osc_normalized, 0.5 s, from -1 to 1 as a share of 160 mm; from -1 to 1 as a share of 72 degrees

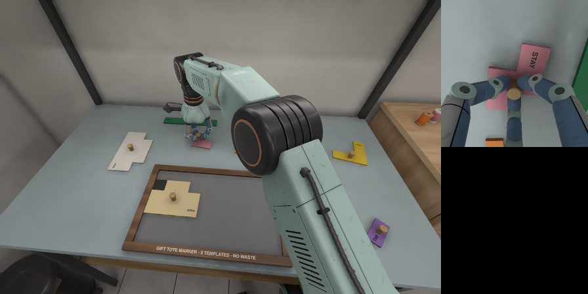R 612 188 25, 1 1 -100, 73 -68 0, 12, tips 0 -14 147, 11 6 147, -13 7 147. Base. Camera 81 196 528, 67 -12 -73, -17 -99 0

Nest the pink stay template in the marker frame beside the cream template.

[-0.043, 0.001, 0.221, 0.000, 0.001, 0.007, 1.00, 0.000, 0.046, -0.025, -0.058, -0.032, -0.037, 0.061, -0.032, -0.040, 0.000, 0.000, 0.000]
